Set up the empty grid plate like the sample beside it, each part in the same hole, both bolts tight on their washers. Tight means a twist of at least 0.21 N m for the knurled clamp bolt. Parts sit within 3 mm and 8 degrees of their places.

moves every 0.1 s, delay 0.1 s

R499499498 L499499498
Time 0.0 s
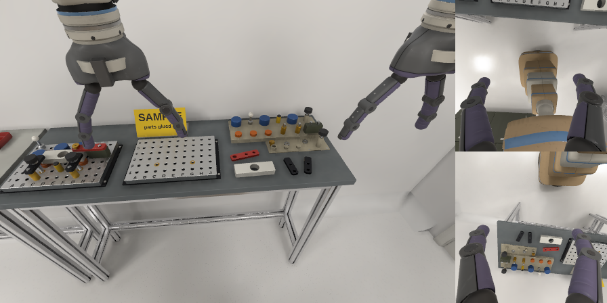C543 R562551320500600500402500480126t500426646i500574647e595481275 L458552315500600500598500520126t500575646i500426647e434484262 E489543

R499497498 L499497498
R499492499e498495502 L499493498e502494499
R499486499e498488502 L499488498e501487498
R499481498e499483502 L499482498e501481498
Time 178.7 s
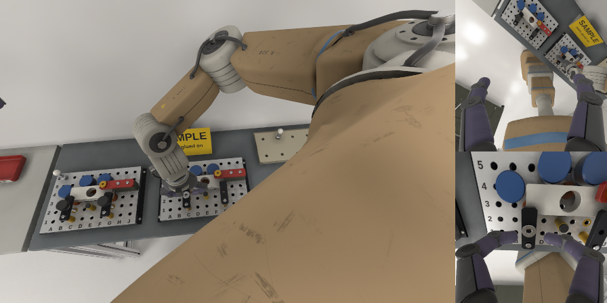C560 R466658302500600500599500511036t500473630i500526630e498562336 L411546280500600500565500576126t500575646i500426647e429475220 E451560

R560491516
R566496518
R567498518
R566499517500499499500
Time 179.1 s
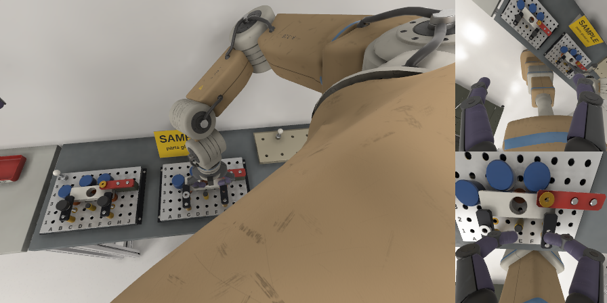C560 R487653308499600500599501512036t500473630i500526630e515560347 L411546280500600500565500576126t500575646i500426647e429475220 E451560

R566499517
R566499517500499499500e574486510
R565499517e578480503
R564498517500499500500
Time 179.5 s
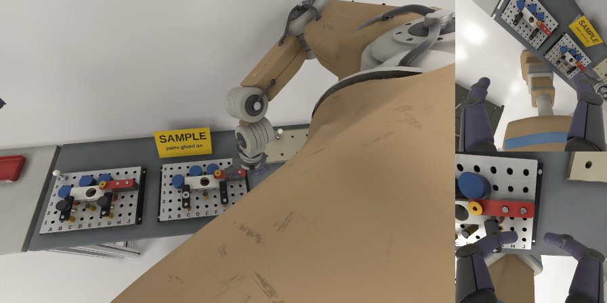C560 R514653316500600500599500513036t500473630i500526630e543557354 L411546280500600500565500576126t500575646i500426647e428475220 E451560

R566498517
R565498517500499500500
R566498518500498500500
R564498517
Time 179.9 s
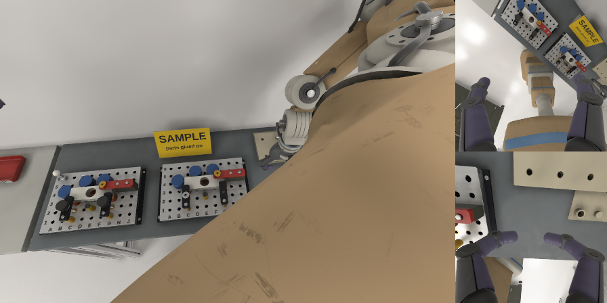C560 R540653324500600500599500514036t500473630i500526630e575546348 L410546280500600499565500576126t500575646i500426647e428475220 E451560

R565498517
R564498517500499501500
R565499517500498501500
R565501517
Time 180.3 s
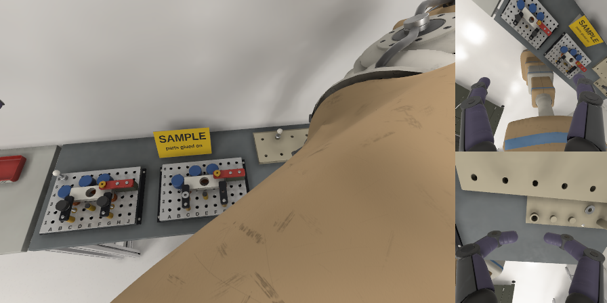C560 R566653332500600500599500516036t500473630i500526630e592533337 L410546280500600499565500576126t500575646i500426647e427475220 E451560

R563505517e501493498
R553518515501498500500e489513512
R541532511
R524536506500498500500
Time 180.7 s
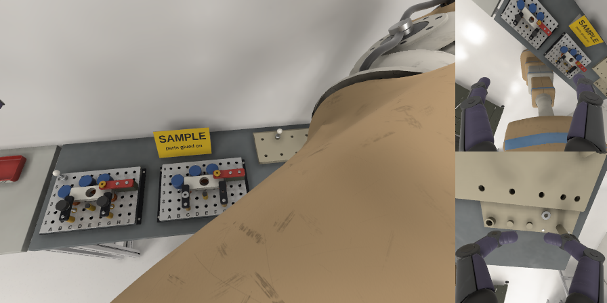C560 R591657340500600500598501518036t500473630i500526630e593530336 L410546280500600500565500576126t500575646i500426647e427475220 E451560

R510531501
R502521498e490526504
R500512497501500499500e496516500
R500504498
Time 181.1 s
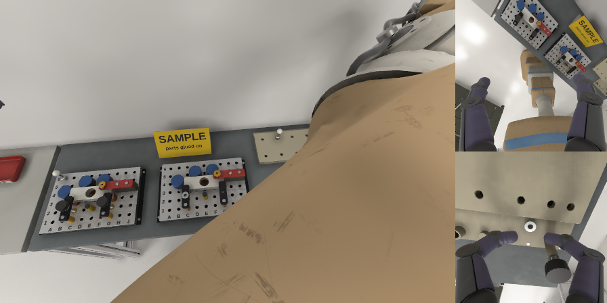C560 R598670341499600499598501520036t500473630i500526630e586544341 L410546280500600499565500576126t500575646i500426647e427475219 E451560

R499501499
hold
hold
R500499498
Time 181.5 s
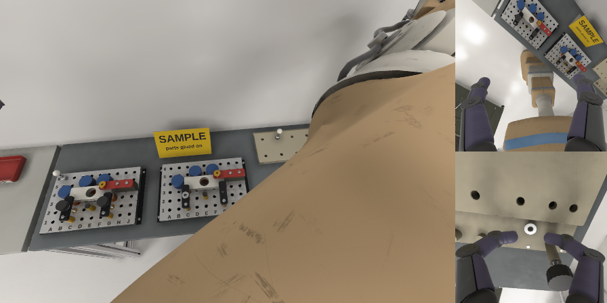C560 R598672341500600500598500520036t500473630i500526630e586546341 L410546280500600499565500576126t500575646i500426647e427475220 E451560

R500500498
R500503498
R500504498
R500505497
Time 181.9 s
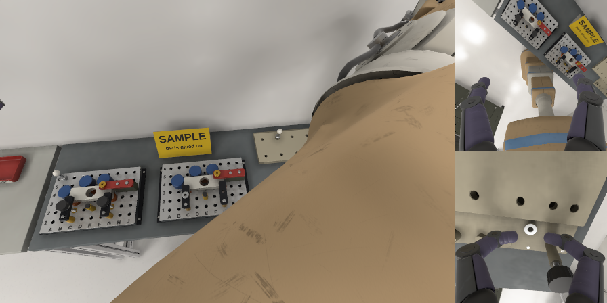C560 R598672341500600500598500520036t500473630i500526630e586547341 L410546280500600499565500576126t500575646i500426647e427475220 E451560

R500505498
R500504499
R500504499
R500504498
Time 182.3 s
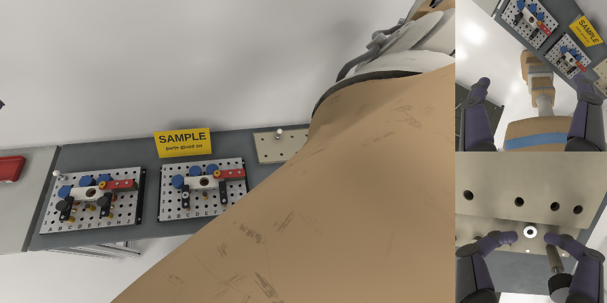C560 R598675341500600500598500520036t500473630i500526630e585550341 L410546280500600499565500576126t500575646i500426647e427475220 E451560

R500505499
R500504499
R500502499
hold
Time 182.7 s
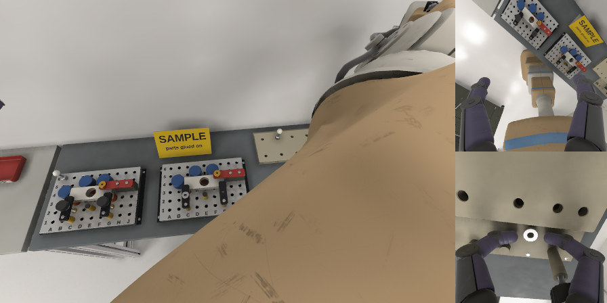C560 R598678341500600500598500520036t500473630i500526630e584552340 L410546280500600499565500576126t500575646i500426647e427475220 E451560

hold
Rt500506500i500496500
hold
R500499499i500496500
Rt500503500i500496500
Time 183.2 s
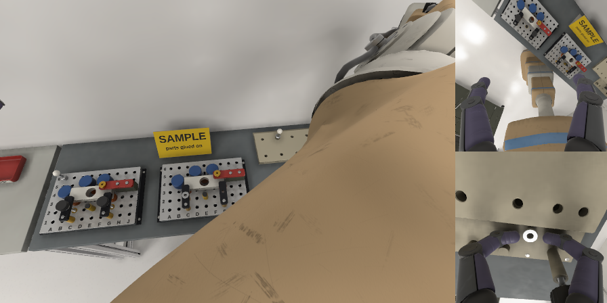C560 R598678341500600500598500520029t500477630i500523630e584553340 L410546280500600499565500576126t500575646i500426647e427475220 E451560

Ri500496500
R500499498i500496500
Rt500502500i500496500
Rt500503501i500496501
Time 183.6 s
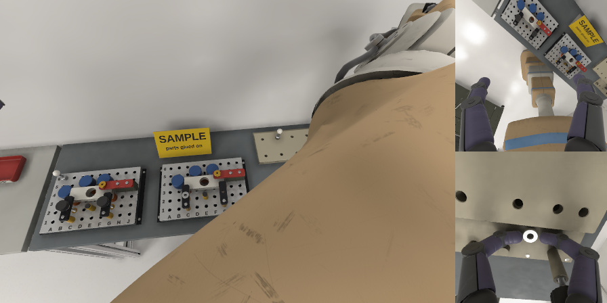C560 R598678341500600500598500520022t500480630i500519630e584553340 L410546280500600499565500576126t500575646i500426647e427475220 E451560

Ri500496501
Rt500499500i500500501
R500500499t500500499i500497498
Rt500502498i500496497
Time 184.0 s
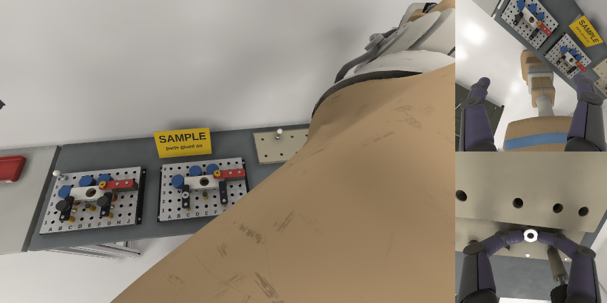C560 R598678341500600500598500520018t500482630i500516631e584553340 L410546280500600499565500576126t500575646i500426647e427475220 E451560

R499499499
Rt500503499i500496499
hold
hold
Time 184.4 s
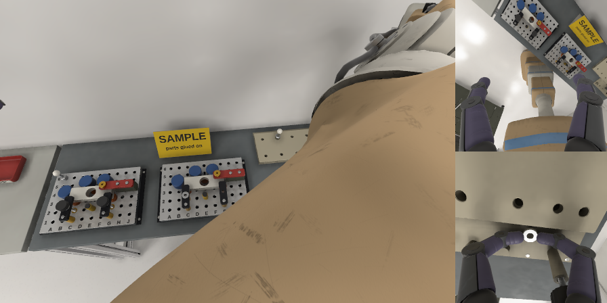C560 R598678341500600500598500520017t500482629i500515629e584553340 L410546280500600499565500576126t500575646i500426647e427475220 E451560

R500493499
R500485499
R499470498
R496457497501501500500t500503499i500495498
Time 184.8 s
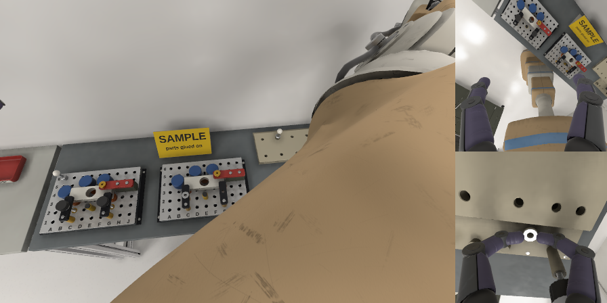C560 R598675341500600500598500520016t500482629i500515630e585550340 L410546280500600499565500576126t500575646i500426647e427475220 E451560

R490446495
R481443492500502500500
R466454487
R453468483499501501500
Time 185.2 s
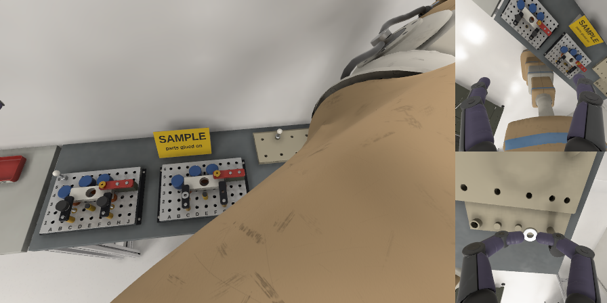C560 R594656339501600501598499518016t500482629i500514630e592529337 L410546280500600499565500576126t500575646i500426647e427475220 E451560

R444484481499501501500
R440495479
R437502478500501500500
R438502478500502500500
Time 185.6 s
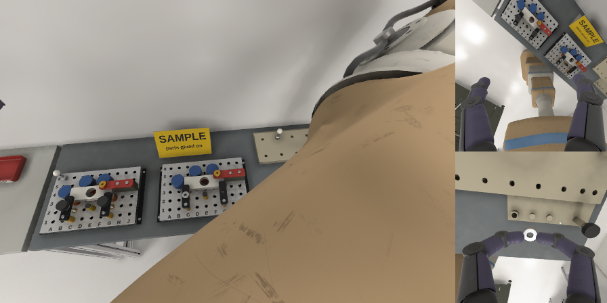C560 R573648332500600500599500517015t500482630i500514630e592525336 L410546280500600499565500576126t500575646i500426647e427475220 E451560

R438502478
R438502478
R439503478500501500500
R439503479e442553521
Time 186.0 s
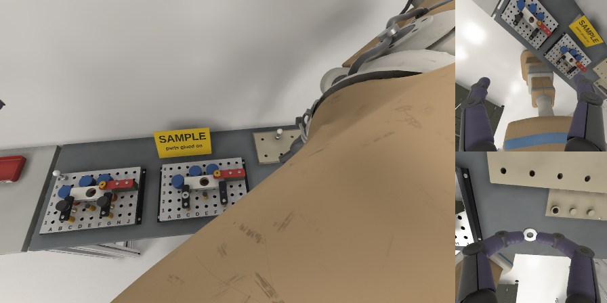C560 R547649323500600500599500515015t500482630i500514630e584541343 L410546280500600499565500576126t500575646i500426647e427475220 E451560

R438503479
R437502479500501499500
R439502478500502499500e411528508
R440503478e405510504
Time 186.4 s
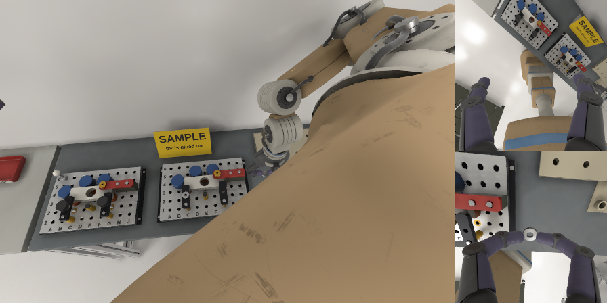C560 R522651315499600500599501514015t500482630i500514630e558561350 L410546280500600499565500576126t500575646i500426647e428475220 E451560

R442506480501501499500e409499497
R448509482e426498489
R462513486e454503487
R477516490500501500500
